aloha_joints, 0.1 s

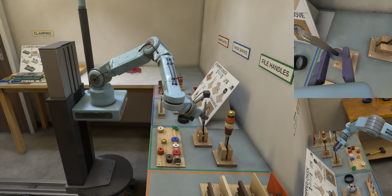R joints 17 60 -49 86 -46 -97 -93, 623 -354 148, 76 31 -57, 38 -92 0, 27. Torso joints 514. Base. Camera 419 -1148 592, -6 91 -41, 100 6 -2
[0.302, 1.044, -0.857, 1.501, -0.797, -1.701, -1.631, 0.38, 0.514, 0.000, 0.000, 0.000]

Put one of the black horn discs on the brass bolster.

[0.303, 1.047, -0.856, 1.501, -0.796, -1.701, -1.634, 0.55, 0.513, 0.000, 0.000, 0.000]
